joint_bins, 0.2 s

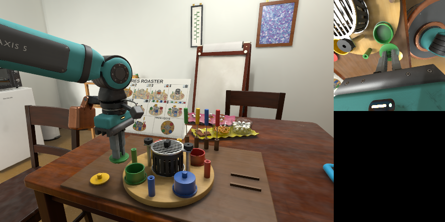R joints 21 -21 128 1 73 -113, 406 -128 109, 0 1 -100, -100 -3 0, 13. Camera 36 -459 359, 87 41 -27, 42 -91 -3

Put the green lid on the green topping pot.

136 133 127 128 123 120 18
